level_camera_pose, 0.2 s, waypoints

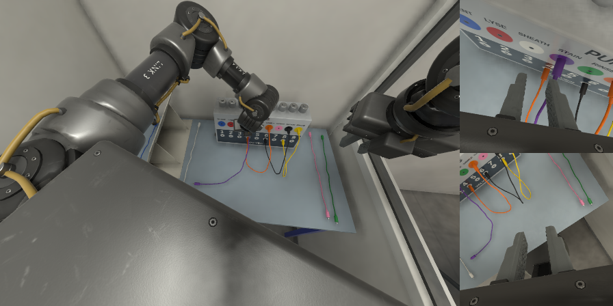R 255 256 179, 16 94 30, 88 0 -47, 25. L 69 550 473, -1 85 53, 100 -2 5, 25. Base. Head 28 58. Camera 1608, 0 85 53, 100 0 0
R564564295516594530588500453025 L517638368499585553600498505025 B500500500 E500500

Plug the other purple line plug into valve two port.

L506641360487589544595498531025 E500499
